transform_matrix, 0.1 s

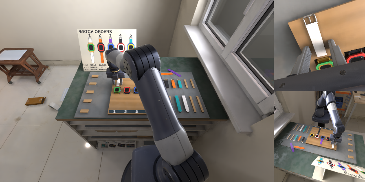R 572 286 902, -1 0 -100, 0 -100 0, 38. Base. Head 0 52. Camera 17 155 1522, 62 0 -79, 0 -100 0
matrix: 1.000 -0.005 -0.008 0.572 -0.005 -1.000 -0.002 0.286 -0.008 0.002 -1.000 0.902; gripper: 0.038
base: 0.000 0.000 0.000
head: 0.001 0.906

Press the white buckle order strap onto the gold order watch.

matrix: 1.000 -0.005 -0.008 0.571 -0.005 -1.000 -0.002 0.286 -0.008 0.002 -1.000 0.902
head: 0.000 0.906
